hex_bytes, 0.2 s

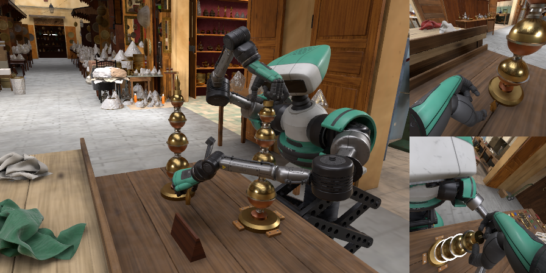R 197 174 923, 0 100 -1, 94 0 -35, 18, tips 16 23 106, 17 70 108, 6 43 74, -10 41 65, -22 39 60. L -57 489 992, 6 82 57, 100 -1 -9, 21, tips 15 -21 125, 15 -72 125, 6 -43 74, -10 -40 66, -21 -39 60. Base. Camera 578, 1 29 96, 100 -2 0

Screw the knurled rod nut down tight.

8008008007EE7F77E2CE08008008008008008008008008008007F3803800800800800800800800800800C74800800800800800800800800800800800800800800800800800800
